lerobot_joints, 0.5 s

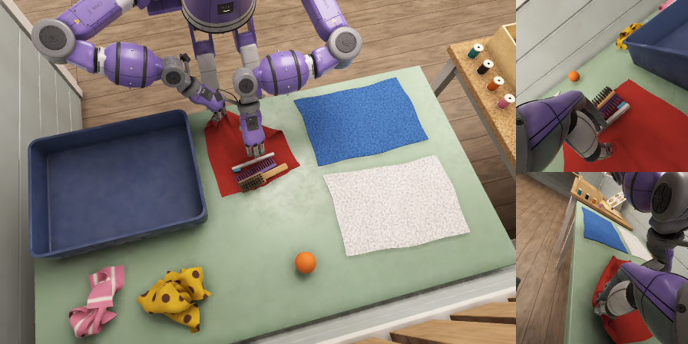R joints 121 64 -127 141 39 -36 38, 330 -108 43, 0 0 -100, 51 86 0, 0, tips 15 43 125, 22 51 126, 4 49 126, -13 47 121. L joints 100 20 -95 110 33 -87 93, 482 -33 45, 0 0 -100, -100 1 0, 29, tips 15 -25 124, 21 -69 125, 4 -69 126, -12 -69 121. Torso joints 405. Base. Camera 955 -135 1040, -36 10 -93, 25 97 1
{"right_j1.pos": 120.5, "right_j2.pos": 64.3, "right_j3.pos": -126.6, "right_j4.pos": 141.2, "right_j5.pos": 39.3, "right_j6.pos": -35.6, "right_j7.pos": 37.5, "right_grip.pos": 0, "right_thumb_x.pos": 14.9, "right_thumb_y.pos": 42.7, "right_thumb_z.pos": 125.3, "right_index_x.pos": 21.8, "right_index_y.pos": 50.6, "right_index_z.pos": 125.8, "right_middle_x.pos": 4.4, "right_middle_y.pos": 49.4, "right_middle_z.pos": 126.4, "right_ring_x.pos": -12.6, "right_ring_y.pos": 46.8, "right_ring_z.pos": 121.4, "left_j1.pos": 100.1, "left_j2.pos": 19.7, "left_j3.pos": -94.6, "left_j4.pos": 109.7, "left_j5.pos": 33.4, "left_j6.pos": -87.4, "left_j7.pos": 93.2, "left_grip.pos": 30, "left_thumb_x.pos": 14.5, "left_thumb_y.pos": -24.9, "left_thumb_z.pos": 124.1, "left_index_x.pos": 20.9, "left_index_y.pos": -68.8, "left_index_z.pos": 125.2, "left_middle_x.pos": 4.0, "left_middle_y.pos": -68.6, "left_middle_z.pos": 125.7, "left_ring_x.pos": -12.5, "left_ring_y.pos": -69.1, "left_ring_z.pos": 121.5, "t1.pos": 405.3, "forward.pos": 0.0, "left.pos": 0.0, "turn_left.pos": 0.0}

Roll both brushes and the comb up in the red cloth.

{"right_j1.pos": 120.6, "right_j2.pos": 64.3, "right_j3.pos": -126.6, "right_j4.pos": 141.2, "right_j5.pos": 39.4, "right_j6.pos": -35.5, "right_j7.pos": 37.5, "right_grip.pos": 0, "right_thumb_x.pos": 20.1, "right_thumb_y.pos": 81.3, "right_thumb_z.pos": 105.1, "right_index_x.pos": 18.1, "right_index_y.pos": 26.5, "right_index_z.pos": 113.7, "right_middle_x.pos": 5.7, "right_middle_y.pos": 36.5, "right_middle_z.pos": 119.2, "right_ring_x.pos": -12.5, "right_ring_y.pos": 47.0, "right_ring_z.pos": 121.1, "left_j1.pos": 97.4, "left_j2.pos": 18.3, "left_j3.pos": -96.2, "left_j4.pos": 107.9, "left_j5.pos": 30.1, "left_j6.pos": -86.4, "left_j7.pos": 94.4, "left_grip.pos": 30, "left_thumb_x.pos": 14.8, "left_thumb_y.pos": -24.6, "left_thumb_z.pos": 124.5, "left_index_x.pos": 20.8, "left_index_y.pos": -68.8, "left_index_z.pos": 125.7, "left_middle_x.pos": 4.0, "left_middle_y.pos": -68.6, "left_middle_z.pos": 125.7, "left_ring_x.pos": -12.5, "left_ring_y.pos": -69.0, "left_ring_z.pos": 121.5, "t1.pos": 405.3, "forward.pos": 0.2, "left.pos": 0.0, "turn_left.pos": 0.0}
